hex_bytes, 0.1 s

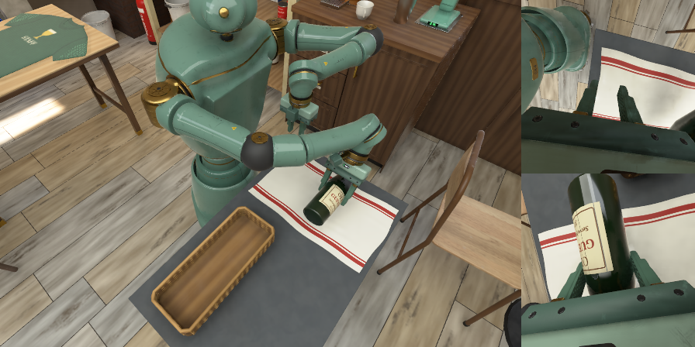R 210 706 459, -29 90 -33, -75 0 66, 67. L 113 669 686, 0 100 0, 76 0 -65, 32. Base. Camera 1605, 0 80 60, 100 1 0

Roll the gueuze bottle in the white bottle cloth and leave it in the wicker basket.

7AD8078B78018077F07BD800800800800800800B4C800800800
